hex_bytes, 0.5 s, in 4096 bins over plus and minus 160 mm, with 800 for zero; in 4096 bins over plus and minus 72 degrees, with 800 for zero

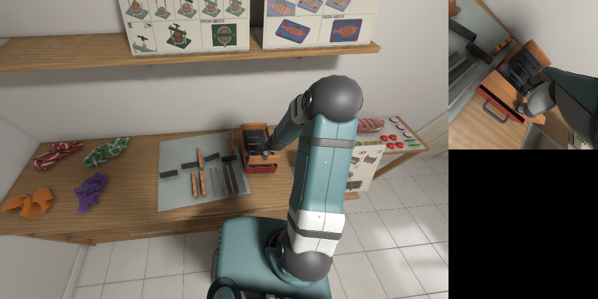R 219 760 482, 8 97 -21, -4 22 98, 14, tips 15 32 124, 22 60 125, 4 61 125. Base. Head 7 55. Camera 953, 0 82 57, 100 0 0

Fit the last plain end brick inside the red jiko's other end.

7DD81B8C87E681E836FFF800800800800800800800800800800800800800800
